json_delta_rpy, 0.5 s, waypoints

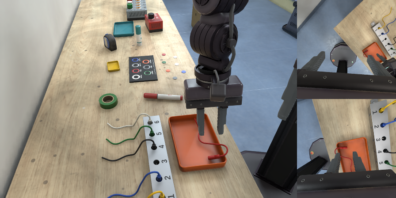R 423 -199 120, 8 16 -98, 60 -79 -8, 32. L 512 -18 314, 0 0 -100, 0 -100 0, 110. Camera 777 -76 512, -58 -50 -64, -62 78 -4

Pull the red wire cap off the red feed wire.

{"right": {"position": {"x": -10.5, "y": 6.9, "z": -20.7}, "rotation": {"roll": -8.3, "pitch": -5.2, "yaw": 29.4}, "grip": 0.16}, "left": {"position": {"x": 0.1, "y": 0.1, "z": -0.1}, "rotation": {"roll": -0.1, "pitch": -0.1, "yaw": 0.0}}}
